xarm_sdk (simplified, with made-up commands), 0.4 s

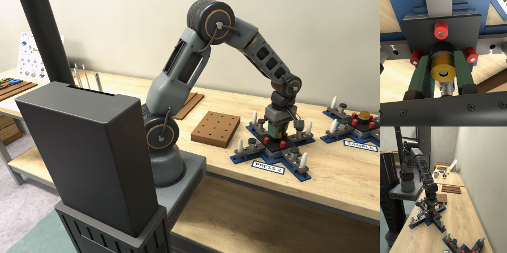R 375 -296 942, 1 1 -100, -79 61 0, 30. Base. Camera -430 -374 1465, 74 40 -54, 45 -89 -5
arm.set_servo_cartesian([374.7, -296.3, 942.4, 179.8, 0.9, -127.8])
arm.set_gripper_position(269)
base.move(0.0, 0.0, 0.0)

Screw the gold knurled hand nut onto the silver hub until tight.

arm.set_servo_cartesian([375.4, -296.6, 942.6, 179.8, 0.9, -121.3])
arm.set_gripper_position(213)
